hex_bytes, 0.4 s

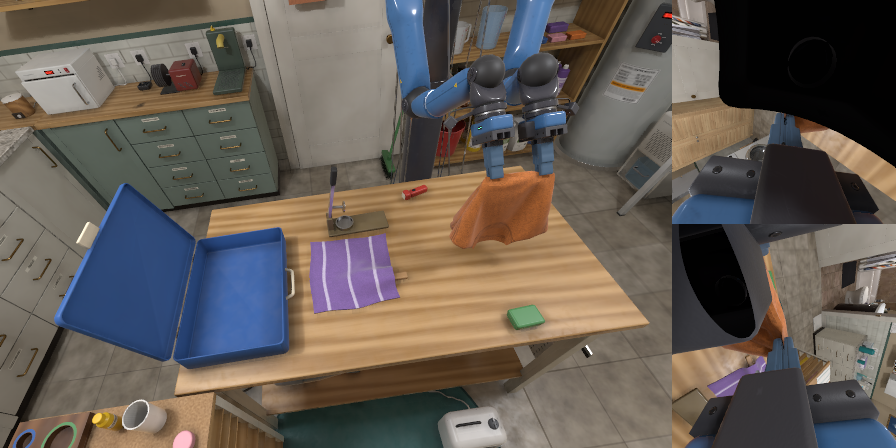R 328 496 556, 9 74 -66, 10 -67 -74, 3. L 449 508 572, 9 75 -66, -10 67 74, 2. Base. Camera 837, -6 75 65, 100 8 0

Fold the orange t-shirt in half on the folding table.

800800800800800800FCC800800800800800800FF2800800800
